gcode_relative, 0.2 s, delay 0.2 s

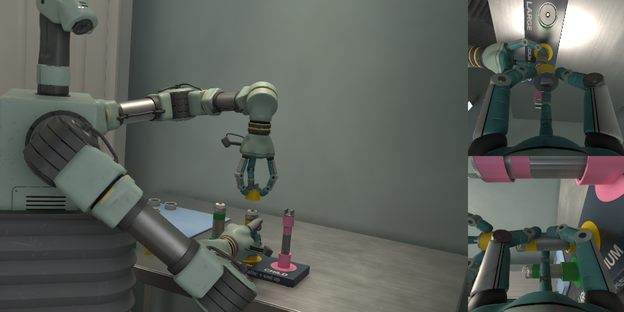R 540 135 99, 71 71 0, -35 35 -87, 26, tips 0 -17 143, 12 3 142, -29 15 147. L 536 159 212, -1 1 -100, 14 99 1, 36, tips 0 26 146, 22 -13 146, -23 -13 147. Base. Camera 33 -1167 520, 31 94 -16, 95 -30 8

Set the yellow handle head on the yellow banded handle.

T1 G91 G1 X0.0 Y0.3 Z-0.1 A0.0 B0.0 C0.0 S10.6
T1 M100 (middle) 0.5 -0.5 -1.0
T2 G91 G1 X0.3 Y0.1 Z-0.9 A0.0 B-0.2 C0.1 S20.6
